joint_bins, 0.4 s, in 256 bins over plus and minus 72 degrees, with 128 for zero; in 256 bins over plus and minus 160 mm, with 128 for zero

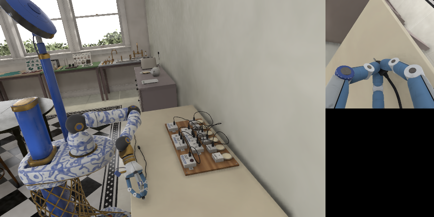R joints -28 95 -81 134 135 50 130, 375 -371 54, 25 -71 -66, -22 63 -75, 5, tips 0 -8 144, 11 3 146, -12 3 146. Torso joints 568. Base. Camera 423 -1107 750, 11 92 -38, 98 -15 -9

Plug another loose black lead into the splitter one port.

114 116 121 129 103 122 135 0 128 128 128 127 128 128 129 128 128 131 128 128 128
